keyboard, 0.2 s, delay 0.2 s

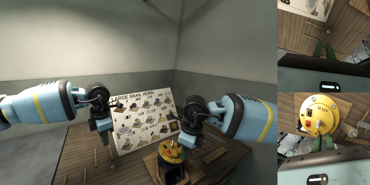R 182 365 285, -1 100 0, 61 0 80, 16. L -140 327 317, 0 100 0, 56 0 -83, 16. Base. Camera 468, 0 34 94, 100 0 0

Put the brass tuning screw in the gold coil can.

R> d19 r17 w7 z5
